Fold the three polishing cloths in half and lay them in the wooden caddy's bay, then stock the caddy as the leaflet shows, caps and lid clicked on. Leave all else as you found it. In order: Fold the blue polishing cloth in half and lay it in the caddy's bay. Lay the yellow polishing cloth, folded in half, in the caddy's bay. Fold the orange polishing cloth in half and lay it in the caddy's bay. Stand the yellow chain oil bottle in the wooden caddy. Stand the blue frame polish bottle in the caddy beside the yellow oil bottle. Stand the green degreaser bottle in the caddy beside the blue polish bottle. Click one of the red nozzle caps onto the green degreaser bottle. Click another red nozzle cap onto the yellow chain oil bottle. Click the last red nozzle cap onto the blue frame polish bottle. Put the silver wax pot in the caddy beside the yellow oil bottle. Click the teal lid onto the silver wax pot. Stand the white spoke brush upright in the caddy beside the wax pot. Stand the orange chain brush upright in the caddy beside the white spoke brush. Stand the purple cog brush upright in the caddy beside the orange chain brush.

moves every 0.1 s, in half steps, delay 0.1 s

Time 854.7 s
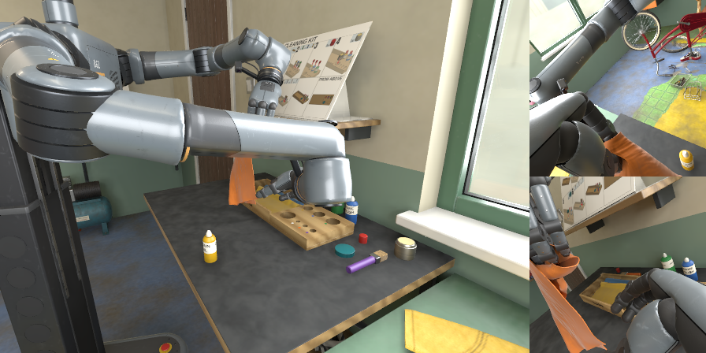C517 R501553402428547551557500582047t516515624i526579625m506578625r485579621e445504327 L490525420479598500502500600000t512460623i523453624m506447625r487452621e448474513

R475508523 L500500502
R477508520
R478508516
R481510514
R481510512
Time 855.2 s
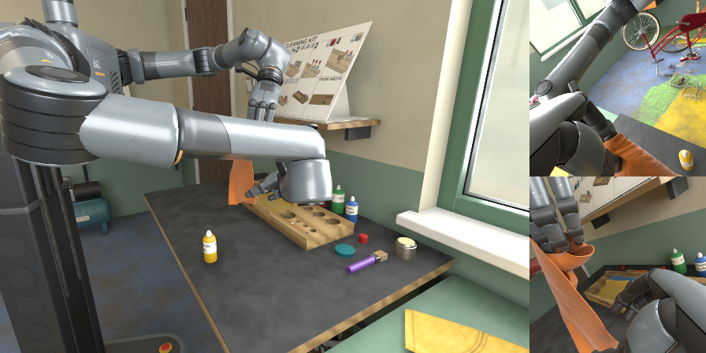C517 R494555407427547550557500582047t516515624i526579625m506578625r485579621e443505325 L490525420479598500502500600000t512460623i523453624m506447625r487452621e448474513

R481510512
R483512513
R481512512e498498498
R483510511
R491504506
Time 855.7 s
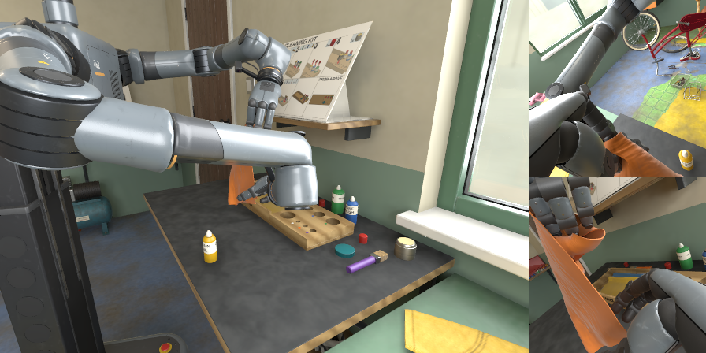C517 R489558411427547550557500582047t516515624i526579625m506578625r485579621e441505324 L490525420479598500502500600000t512460623i523453624m506447625r487452621e448474513

hold
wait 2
Rt500504500i500496500m500496500r500496500
Rt500506500i500495500m500494500r500495500
Ri500495500r500495500
Rt500505500i499494500m500494500r500495500
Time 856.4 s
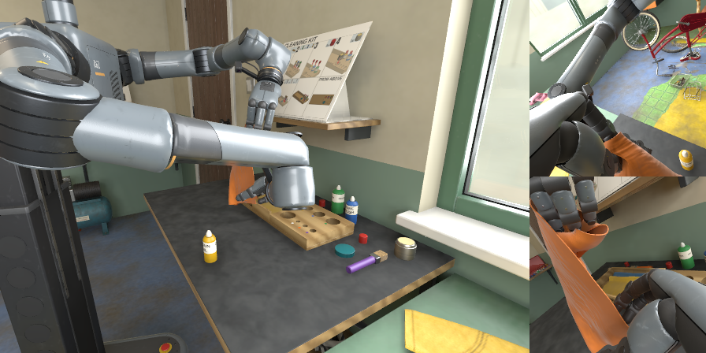C517 R489558411427547550557500582041t516518624i526575625m506575625r485576621e441505324 L490525420479598500502500600000t512460623i523453624m506447625r487452621e448474513

Rt500505500i499494500m500494500r500494500
Ri499494500m500494500r500494500
Rt500505500i499494500m500494500r501494500
Rt500505500i499494500m500494500r501494500
Rt500505500i499494500m500494500r501494500
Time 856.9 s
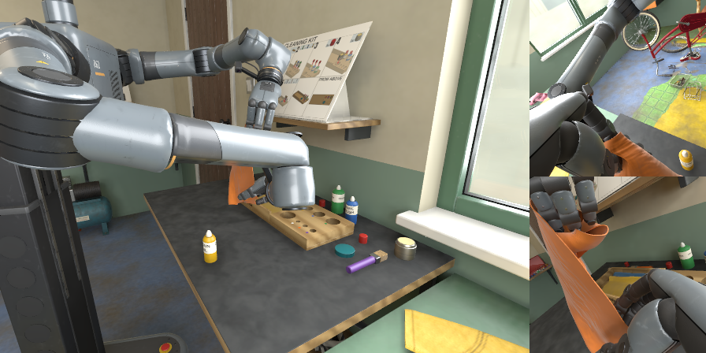C517 R489558411427547550557500582025t516525624i525567625m506566625r486567621e441505324 L490525420479598500502500600000t512460623i523453624m506447625r487452621e448474513

Rt500505500i499494500m500494500r501494500
Rt500506500i499494500m500494500r501494500
Rt500506500i499494500m500494500r501494500
Rt500506500i499493500m500494500r501494500
Rt500506499i499493499m500494499r501494499
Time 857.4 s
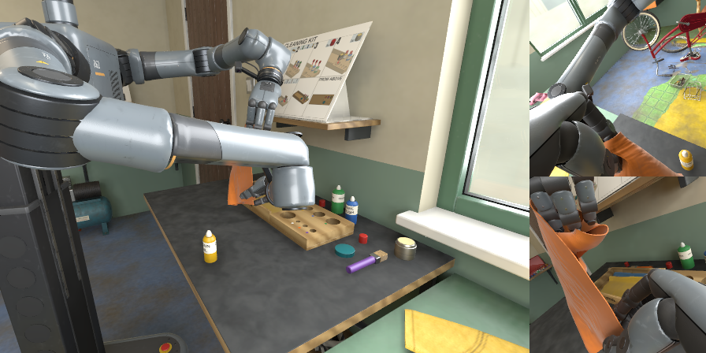C517 R489558411427547550557500582007t517533624i524557625m506556625r486558621e441505324 L490525420479598500502500600000t512460623i523453624m506447625r487452621e448474513

Rt500506500i499493499m500494500r501494499
Rt500506500i500494499m500494500r501494500
Rt500507499
Rt501514496i499491497m500494497
Rt504530488i499483493m500490494
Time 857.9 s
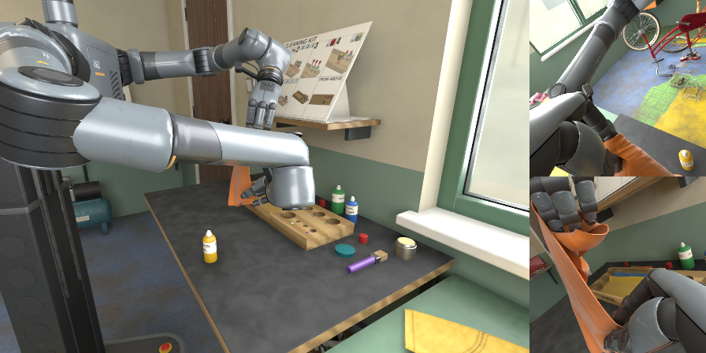C517 R489558411427547550557500582000t516536625i524551625m506550627r487549621e441505324 L490525420479598500502500600000t512460623i523453624m506447625r487452621e448474513

Rt506542477i498475487m500486491
Rt507544475i498474486m500485491
hold
hold
hold
R502498498498502498500 L499502504500486500500
